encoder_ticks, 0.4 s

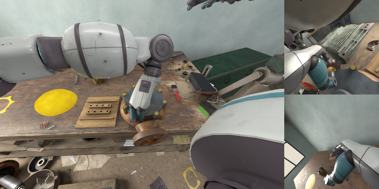R joints 33 137 -50 88 -134 -66 -34, 547 -679 507, 31 87 -38, 94 -34 -2, 84, tips 21 6 153, 30 110 155, 6 110 155. L joints 124 -5 -93 106 128 -108 -119, 375 -171 204, 0 6 -100, 58 -81 -4, 14, tips 24 -34 133, 26 -83 135, 9 -54 93. Torso joints 427. Base. Head -38 48. Camera 202 -49 558, 52 -42 -74, -62 -78 0
2426,3609,1478,3048,527,1295,1663,84,21,6,153,30,110,155,6,110,155,3462,1993,989,3255,3499,821,690,14,24,-34,133,26,-83,135,9,-54,93,427,0,0,2048,1611,2594

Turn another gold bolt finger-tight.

2427,3609,1478,3047,528,1294,1664,84,21,6,153,30,110,155,5,111,155,3479,2048,1009,3192,3590,977,940,15,24,-34,133,26,-83,135,9,-54,93,425,0,0,2048,1611,2594
